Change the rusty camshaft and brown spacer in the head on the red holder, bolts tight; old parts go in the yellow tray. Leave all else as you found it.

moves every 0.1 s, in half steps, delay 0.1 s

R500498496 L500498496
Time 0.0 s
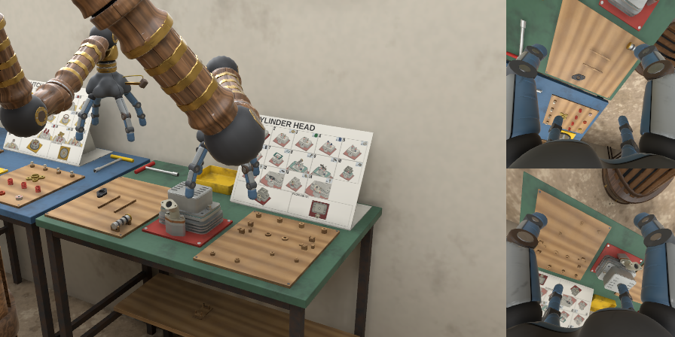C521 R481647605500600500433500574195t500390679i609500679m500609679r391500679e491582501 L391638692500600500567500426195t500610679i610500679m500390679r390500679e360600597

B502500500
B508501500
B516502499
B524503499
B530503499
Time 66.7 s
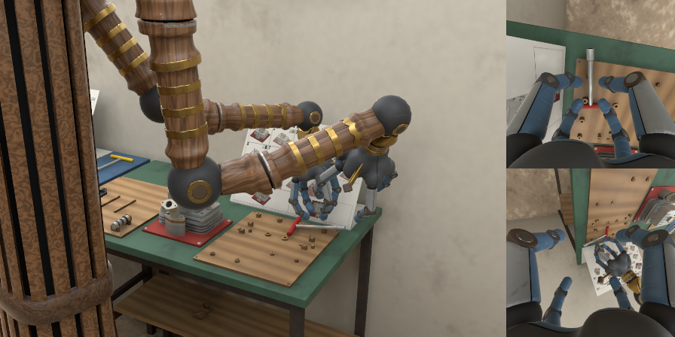C521 R558641578484582555477443579129t500425679i574500679m500574679r425500679e471610515 L546687638514599493541488409043t500532678i531500677m500468677r468500677e442593602

L500532498t500490496i486500494m500514494r514500494
L500528498500500498500t500501500i500500501m500499500r499500500
L500514498t500496499i493500498m500506498r506500498
Lt500506503i509500504m500492504r492500504
Lm500495503r495500503
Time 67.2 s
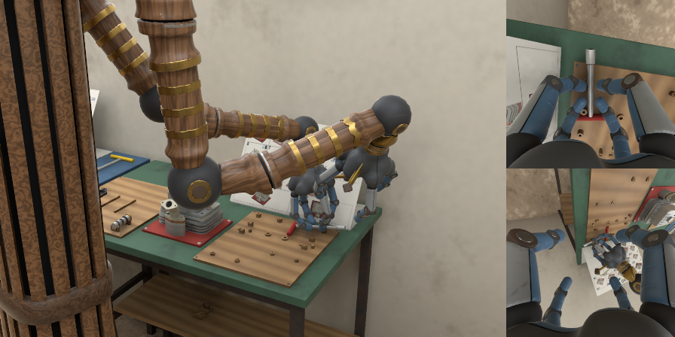C521 R558641578484582555478443579129t500425679i574500679m500574679r425500679e471610515 L547694638516598494541488410034t500527677i524500676m500474675r474500675e443593603

Lt500499502i501500503m500498503r498500503
Li498500501m500502501r502500501
Lt500495500i496500500m500504500r504500500
Lt500495500i495500500m500505500r505500500
Lt500495500i495500500m500504500r504500500
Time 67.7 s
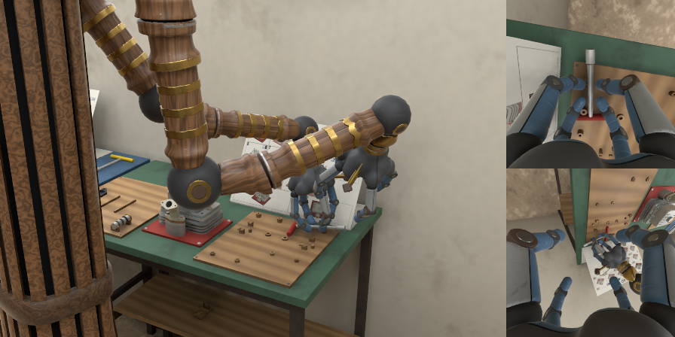C521 R558641578484582555477443579129t500425679i574500679m500574679r425500679e471610515 L547694638516598494541488410034t500526679i526500679m500472678r472500679e443593603

Lt500495500i495500500m500504500r504500500
Lt500495500i495500500m500505500r505500500
Lt500495500i495500500r505500500
Lt500495500i495500500m500505500r505500500
Lt500497500i494500500m500505500r505500500
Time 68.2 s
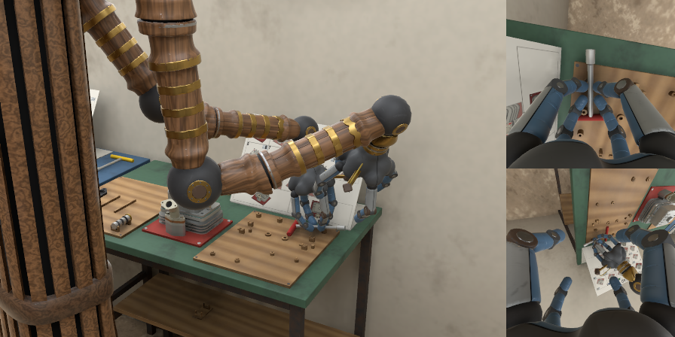C521 R558641578484582555477443579129t500425679i574500679m500574679r425500679e471610515 L547694638516598494541488410020t500518679i519500679m500479679r479500679e443593603

Lt500500499i499500499m500505500r505500500
Lt500501499m500503500r505500500
Lt500493497i490500495m500508496r508499496
Lt500491497i488501495m499508495r508499495
L498492500t500492497i488501495m499509494r509499494
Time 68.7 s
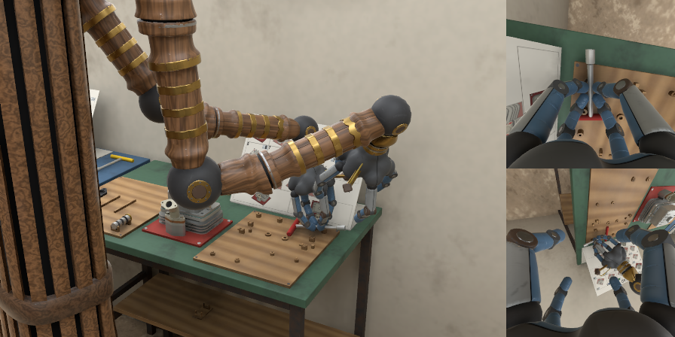C521 R558641578484582555477443579129t500425679i574500679m500574679r425500679e471610515 L547694638516598494541488410012t500515678i515499678m501483679r484501679e443593603

L494478500t500496498i495502498m498505497r504498497
L494468500i493502496r504499497
L494466502t500497498i492502496m499506497r505499497
L494476502t500496498i491502495m499507496r507499496
L496486500
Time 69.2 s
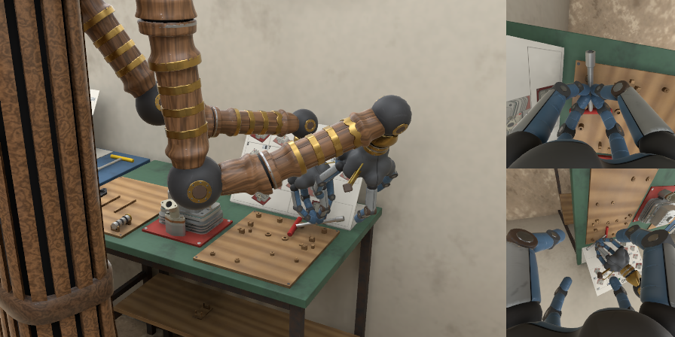C521 R558641578484582555477442579129t500425679i574500679m500574679r425500679e471610515 L546687638517598494541488410005t500513677i513498678m500488676r488501676e440594602

Lt500494497i489502494m500507496r507499496
Li488502493m500508496r508499496
L498496500t500493496i487503492m500509495r509500495
Li486503491m500509494r510500494
Lt500492495i485503491m500510494
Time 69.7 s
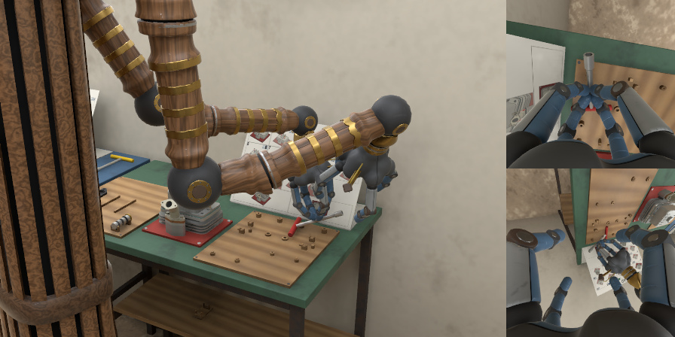C521 R558641578484582555477443579129t500425679i574500679m500574679r425500679e471610515 L546686638516598494541488410003t500512677i513497678m500489675r489501675e440594602

Lt500491495i484503490m500511493r511499493
Lt500490494i483503489m500512493r512499492
L498504500i481503488m500513492r513499492
L500514500t500489493m500514491r514499491
L500522500i479503486m500515490r515499490
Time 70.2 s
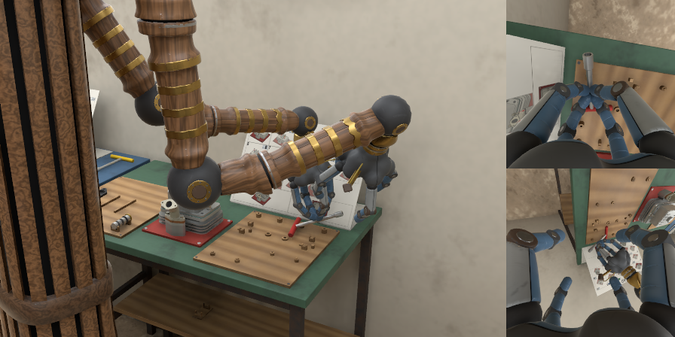C521 R558641578484582555477443579129t500425679i574500679m500574679r425500679e471610515 L547688638516598494541488410002t500512677i513497678m500490675r490501675e441594602

L498526498t500488492i478503486r516499490
L498522500t500487491i477503484m500516489r516499489
L498512500t500487492i478501485m501517489r518499488
L498508500
L498510502t500501503i505501502m501497504r497499504
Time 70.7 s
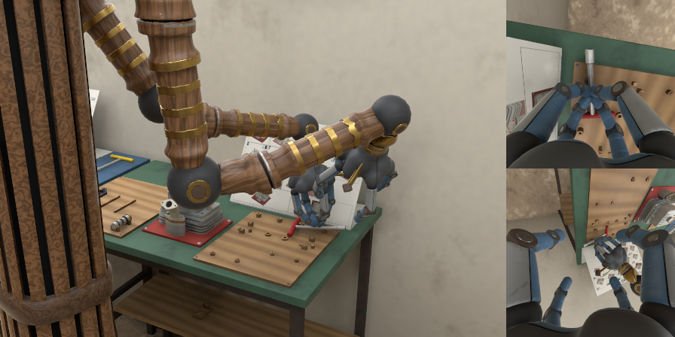C521 R558641578484582555477442579129t500425679i574500679m500574679r425500679e471610515 L547692637517598494541487410000t500510676i510499676m499490674r490500674e443593603

hold
L498512502t500500503i504501502m501498504r498500504
Lt500513501i508501501m500492501r488500503
L496516502t500520502i510501501m500489500r482501503
Lt500519501r479500504
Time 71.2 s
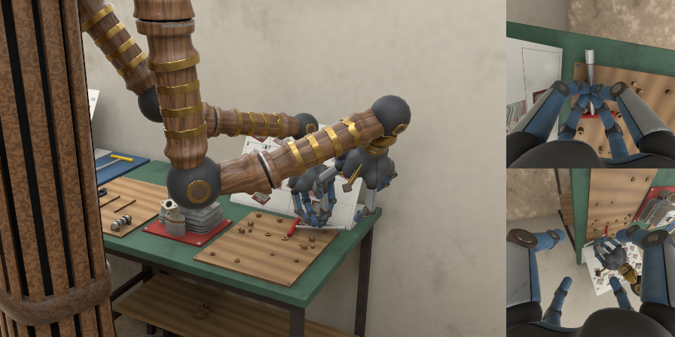C521 R558641578484582555477442579129t500425679i574500679m500574679r425500679e471610515 L547692638516598494541487410020t500521679i519500679m500481679r488501673e443593603

Lt500505500r477499507
Lt500498499i502500500r477499509
Lt500496500r476499510
Lr476499511
Lt500499500r476499511
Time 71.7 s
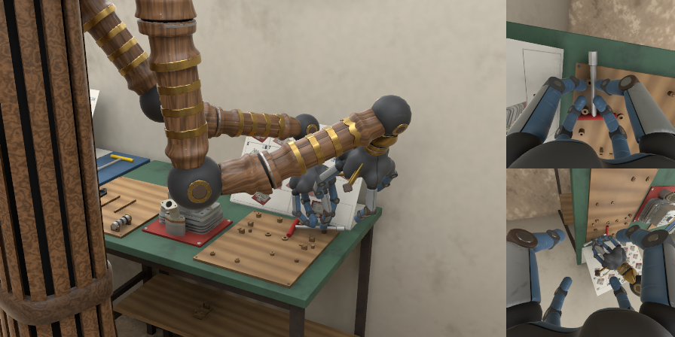C521 R558641578484582555477443579129t500425679i574500679m500574679r425500679e471610515 L548692638517598494541488410030t500525679i524500679m500475679r480501674e444593603

Lr476499511
Lr501499501
Lr513500496
L492498498500498502500t500498500i499500500m500501500r516500496
L486498496502496504500t500496499i495500498m500505498r512500495
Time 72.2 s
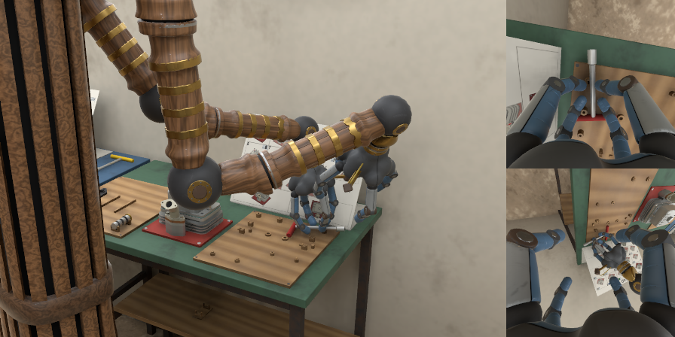C521 R558641578484582555477443579129t500425679i574500679m500574679r425500679e471610515 L546694638515599494542488410029t500525679i524500679m500475679r471500680e443593603

L486500494504494506500t500492496i488500494m500512494r514500493
L488504494502494506500t500500501i500500501m499500500r503500499
L492504498t500503502i504500502m500497502r499500502
L494502500500500502500m500494503
Lm500497502
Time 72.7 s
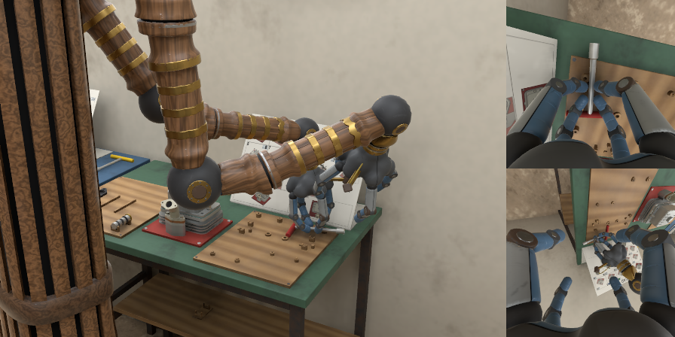C521 R558641578484582555478443579129t500425679i574500679m500574679r425500679e471610515 L544695637512599496545491411025t500523679i522500679m500478678r477500679e443593603

Lm500499501
L498498500t500494500i496500501m500504501r505500500
Lm500506500
Lt500494500i495500500m500506500r506500500
Lt500494499i493501499m500507499r506500499
